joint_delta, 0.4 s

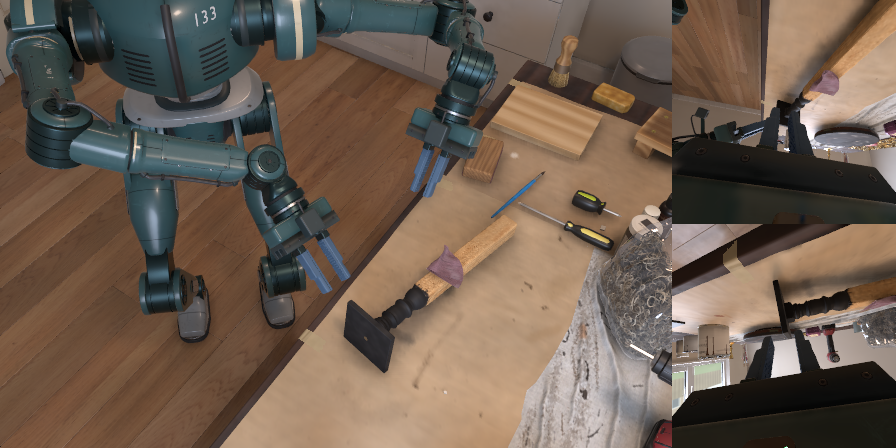R joints 97 -9 -110 84 -141 54 -95, 522 203 116, 71 40 -57, -54 84 -8, 30. L joints -23 74 39 117 99 -77 -27, 401 379 167, 43 -42 -80, 71 71 1, 14. Torso joints 292. Camera 1134 93 986, -64 12 -76, 19 98 0

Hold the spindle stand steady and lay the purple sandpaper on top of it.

R549541527603524552517500 L499500502500503496499500
